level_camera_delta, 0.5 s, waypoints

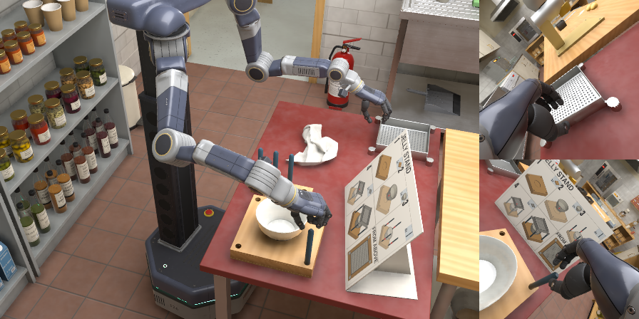R 179 1014 952, 10 99 0, 97 -10 21, 26, tips 15 27 124, 24 67 125, 5 69 125, -10 42 58, -21 41 52. L 495 1120 1567, 25 97 -8, -92 26 30, 32, tips 15 -23 124, 21 -71 125, 5 -70 125, -12 -71 121, -28 -73 109. Base. Camera 1205, 0 64 77, 100 0 0

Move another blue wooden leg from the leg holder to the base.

R485487686503483499508t500495500i499505500m500504500r500499507l500497507 L500500500500500500499t500500500i500499500r500500500l500501500
